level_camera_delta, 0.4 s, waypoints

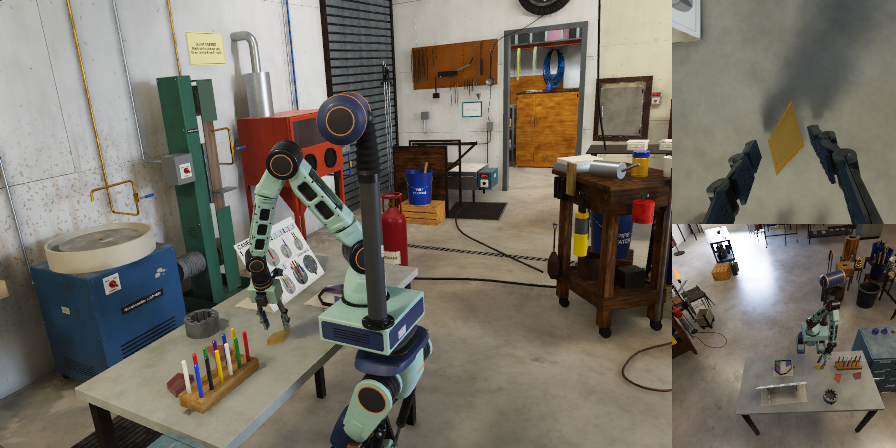R -270 784 1556, 8 95 30, 96 0 -27, 62. Base. Camera 850, -2 28 96, 100 8 0

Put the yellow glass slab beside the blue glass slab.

R499527499499500500493 B500500500
